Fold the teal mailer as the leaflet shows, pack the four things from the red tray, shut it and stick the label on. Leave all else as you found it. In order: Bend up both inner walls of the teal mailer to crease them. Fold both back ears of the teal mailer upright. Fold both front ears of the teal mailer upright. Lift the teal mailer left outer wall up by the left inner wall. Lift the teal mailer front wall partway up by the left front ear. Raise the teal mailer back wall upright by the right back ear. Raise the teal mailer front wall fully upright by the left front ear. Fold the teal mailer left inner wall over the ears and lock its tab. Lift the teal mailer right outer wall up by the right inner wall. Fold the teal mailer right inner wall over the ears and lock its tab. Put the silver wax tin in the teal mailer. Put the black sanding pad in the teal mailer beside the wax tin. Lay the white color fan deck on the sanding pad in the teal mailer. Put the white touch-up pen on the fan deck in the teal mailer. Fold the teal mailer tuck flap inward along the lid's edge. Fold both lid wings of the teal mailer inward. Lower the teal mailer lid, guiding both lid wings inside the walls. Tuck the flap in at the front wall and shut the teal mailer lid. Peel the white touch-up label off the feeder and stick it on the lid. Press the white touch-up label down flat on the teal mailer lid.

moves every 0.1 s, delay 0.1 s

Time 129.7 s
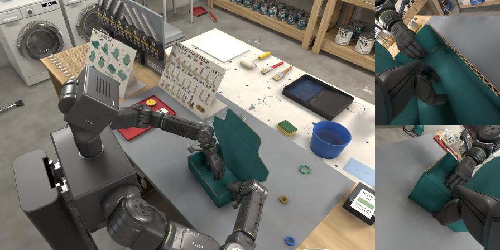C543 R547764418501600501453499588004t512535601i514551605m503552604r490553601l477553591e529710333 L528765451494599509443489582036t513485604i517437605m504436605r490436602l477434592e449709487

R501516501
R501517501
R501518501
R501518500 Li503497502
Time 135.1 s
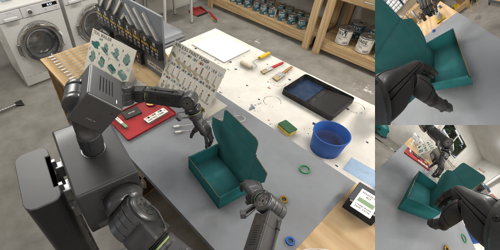C543 R553727397496596528481472594034t513516604i517562605m504562605r490563602l477564592e525695302 L512737478484599501418486555074t513504605i518418605m503417605r490418602l476417589e430692504

R510478462509513503500 L467498555498474502500
L467499554499474502500
L467500553499474502500
R501500499500501500500 L467501553499474502500
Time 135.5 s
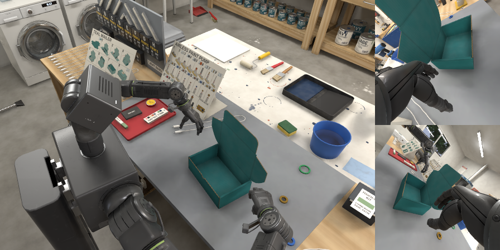C543 R557720386498593538495462593034t513516604i517562605m504562605r490563602l477564592e517686289 L501736495483598494405486529074t513504605i518418605m503417605r490418602l476417589e415688507

R500500499 L466502552500474501500
R499500499 L465503552500474501500
L464503552501474501500
L464503552501474500500
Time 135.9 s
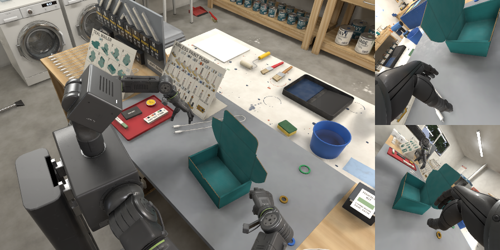C543 R557720386498593537496463593034t513516604i517562605m504562605r490563602l477564592e517685288 L491737512484598488401484500074t513504605i518418605m503417605r490418602l476417589e403684508

L464504552502475500500
L463504553503475500500
L463504554503475500500
L462504554504474500500
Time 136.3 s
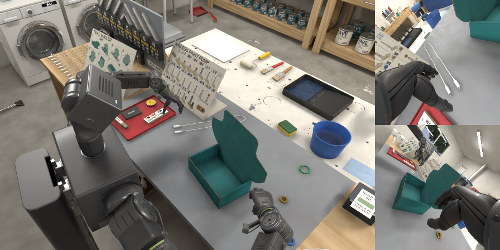C543 R557720386498593537496463593034t513516604i517562605m504562605r490563602l477564592e517685288 L479738529488598486405484472074t513504605i518418605m503417605r490418602l476417589e393680507

L462503554504474499500
L461504554505474499500
L461503555506475499500
L461504555507475499500
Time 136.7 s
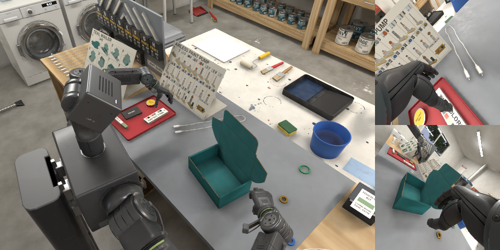C543 R557720386498593537496463593034t513516604i517562605m504562605r490563602l477564592e517685288 L467739547493599487417487445074t513504605i518418605m503417605r490418602l476417589e387676506

L461504556507475498500
L460504556508475498500
L460504556509475498500
L462504554509477498500
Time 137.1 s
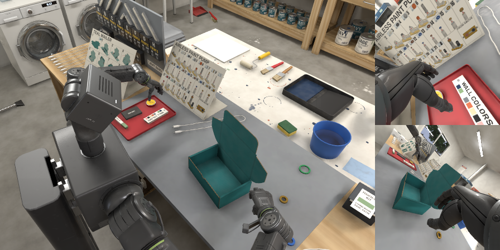C543 R557720386498593537496463593034t513516604i517562605m504562605r490563602l477564592e517685288 L455741565498600493435493424074t513504605i518418605m503417605r490418602l476417589e385675505

L472503539507483498500
hold
hold
hold
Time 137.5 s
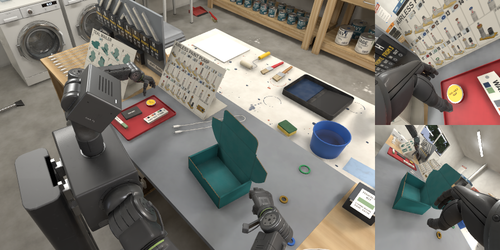C543 R557720386498593537496463593034t513516604i517562605m504562605r490563602l477564592e517685288 L446742578500600499450500413074t513504605i518418605m503417605r490418602l476417589e385676505

L499499499
hold
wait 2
R498499498 L500499498
R497499497
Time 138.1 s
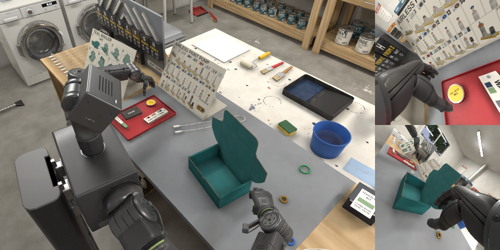C543 R557720386498593537496463593034t513516604i517562605m504562605r490563602l477564591e517685288 L446742578500600500450500413074t513504605i518418605m503417605r490418602l476417589e385676505

hold
hold
R499499499
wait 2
L500518501500506500500
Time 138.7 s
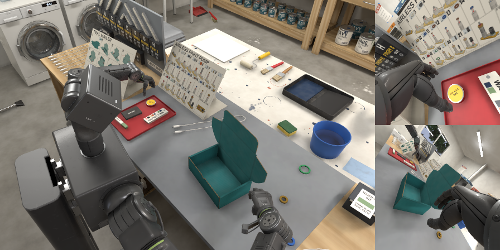C543 R557720385498593537496463593034t513516604i517562605m504562605r490563602l477564592e517685288 L446742578500600500450500413074t513504605i518418605m503417605r490418602l476417589e385676505

L499537502500511500500
L499554503500512500500
L499557503501510500500e524530502
L499549502
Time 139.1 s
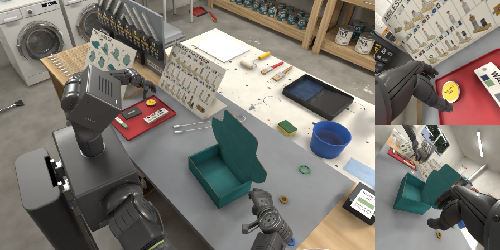C543 R557720385498593537496463593034t513516604i517562605m504562605r490563602l477564592e517685288 L446753578500600499442500419074t513504605i518418605m503417605r490418602l476417589e389681505

L499536500501503500500
L498521499
hold
L499502499
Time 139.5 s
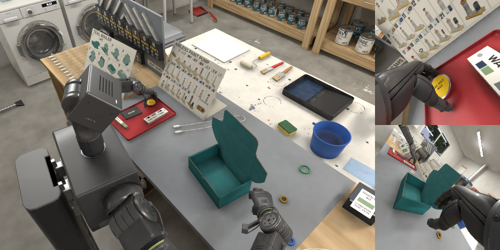C543 R557720385498593537496463593034t513516604i517562605m504562605r490563602l477564592e517685288 L446765579500600500439500421074t513504605i518418605m503417605r490418602l476417589e394688505

hold
hold
Lt500498500i500503500m500503500r500504500l501502501
Lt500495500i500505500m500505500r500506500l501504502
Lm500505500r500506500
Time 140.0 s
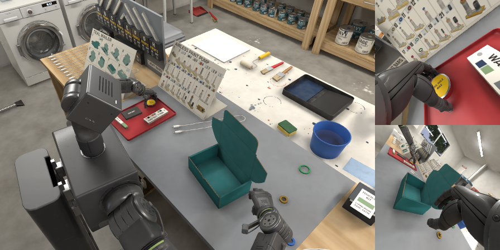C543 R557720385498593537496463593034t513516604i517562605m504562605r490563602l477564592e517685288 L446766579500600500439500421070t513502605i518421605m503419605r490421602l477419589e395689505

Lt500496500i500504500m500505500r500506500l500504502
Lt500496500i500505500m500505500r500506500l500504502
Lt500496500m500505500r500506500l500504501
Lt500496500i500505500m500505501r500505500l500505501
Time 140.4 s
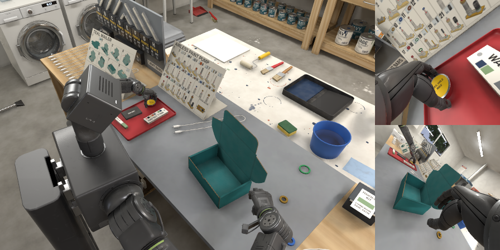C543 R557720385498593537496463593034t513516604i517562605m504562605r490563602l477564592e517685288 L446766579500600500439500421060t513497605i518425605m503423605r490428602l477424591e395689505

Lt500496500i500505500m500505501r500505500l500504500
Lt500496500i500505500m500505500r500505500l499502499
Lt500501500i500499500m500505500r500505500
Li500499500m500505500r500505500
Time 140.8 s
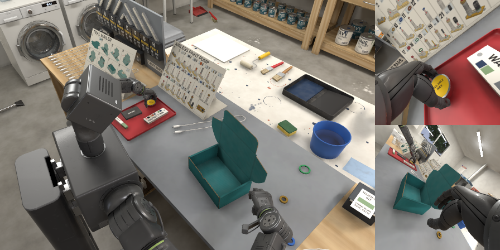C543 R557720385498593537496463593034t513516604i517562605m504562605r490563602l477564592e517685288 L446766579500600500439500421054t513495605i518428605m503428605r490435602l477431592e395689505

Lm500505500r500505500l500502499
Lm500505500r500505500l500505500
Lm500502500r500504500l500506500
Lt500491500i500504500r500495500l500499500
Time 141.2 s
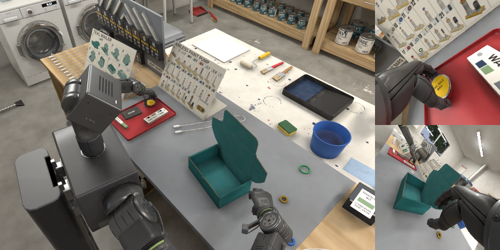C543 R557720385498593537496463593034t513516604i517562605m504562605r490563602l477564592e517685288 L446765579500600500439500421055t513497605i518427605m503431605r490440602l477434592e395689505

Lt500482499i500508500m500503500l500498500
Lt501477498i500511499m500505499
Lm500507499
Lt501479497i499513498m500509498r500502500l500502500
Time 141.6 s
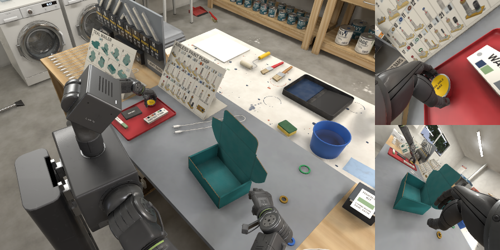C543 R556720385498593537496463593034t513516604i517562605m504562605r490563602l477564592e517685288 L446765579500600500439500421051t513493605i518429605m503430605r490434602l477433592e395689505

Li499513499
hold
Lm501509499
hold
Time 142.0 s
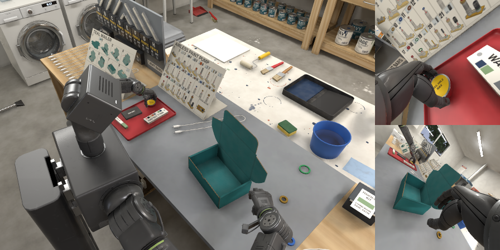C543 R557720385498593537496463593034t513516604i517562605m504562605r490563602l477564592e517685288 L446766579500600500439500421050t513493605i517429605m503431605r490436602l477435592e395689505

L500487498
L502465496
L505444492
L508431486
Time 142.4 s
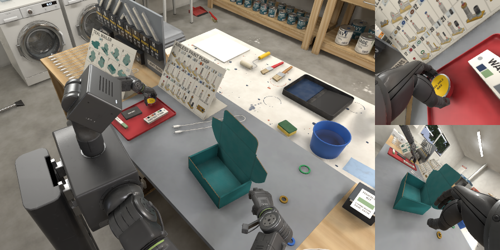C543 R557720385498593537496463593034t513516604i517562605m504562605r490563602l477564592e517685288 L447760578500600500439500421050t513493605i518429605m503431605r490437602l477435592e393686505

L514433476499501500500
L521441465497504500500
L529457454495507501500
L535474446493510501500
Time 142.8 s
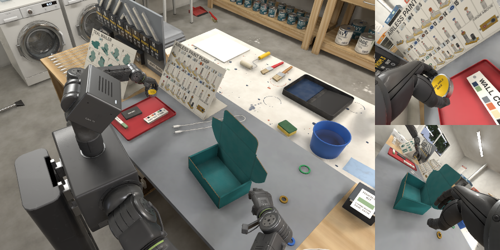C543 R556720385498593537496463593034t513516604i517562605m504562605r490563602l477564592e517685288 L453738569500600498436498423050t513493605i518429605m503431605r490437602l477435592e384674504

L539488441492512501500
L540495438492513501500
L541498437493513501500
L542499436493514501500
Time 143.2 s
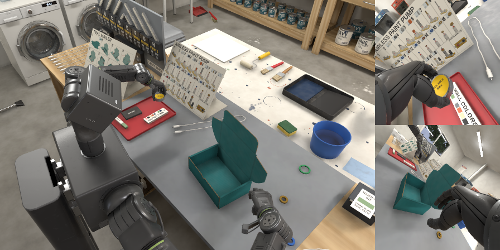C543 R557720385498593537496463593034t513516604i517562605m504562605r490563602l477564592e517685288 L464736552498600491428492431050t513493605i518429605m503431605r490437602l477435592e384673505

L542499436494514501500
L542499436494515501500
L541499436495515500500e523514505
L541499436496515500500e526515505
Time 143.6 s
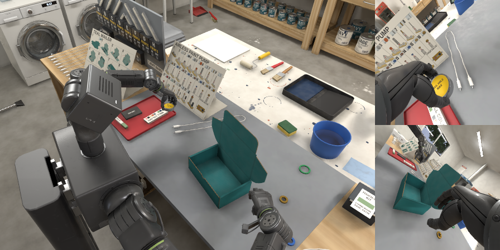C543 R557720385498593537496463593034t513516604i517562605m504562605r490563602l477564592e517685288 L478736532495599486418487444050t513493605i518429605m503431605r490437602l477435592e388677506

L541499436497515500500e531515505
L541499436498515500500
L541499436498515500500
L540499436499515500500
